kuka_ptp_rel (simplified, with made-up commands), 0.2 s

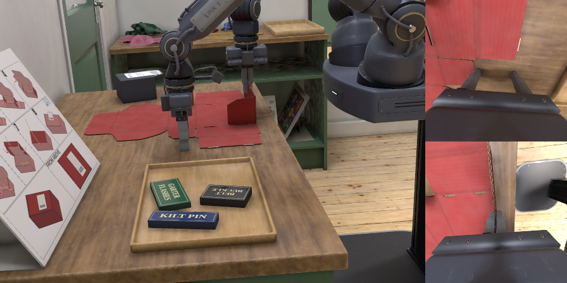R joints -14 42 9 113 -41 40 -33, 396 -67 53, 1 0 -100, -100 0 -1, 2. L joints 0 56 -9 74 -16 50 6, 578 243 12, 0 0 -100, 0 100 0, 70. Torso joints 489. Base. Camera 541 1457 407, -2 -95 -31, -100 4 -6

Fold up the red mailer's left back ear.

R: GRIP(0.0)
L: PTP_REL {A1 -0.55, A2 0.09, A3 -0.05, A4 0.17, A5 0.03, A6 -0.07, A7 0.55}
